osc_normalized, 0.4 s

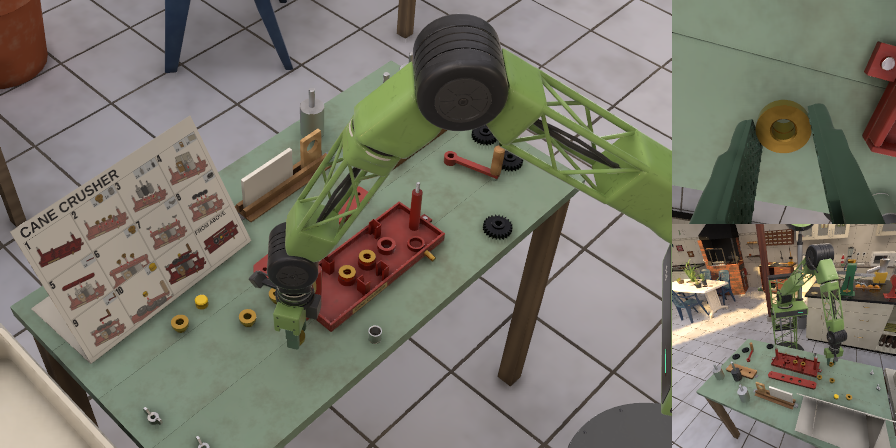R 840 186 43, 0 0 -100, -3 -100 0, 33. Base. Camera 538 1164 1499, 15 -65 -74, -97 -23 1

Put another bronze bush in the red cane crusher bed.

[-0.036, -0.090, 0.492, 0.000, 0.000, 0.000, 0.57, 0.000, 0.000, 0.000]
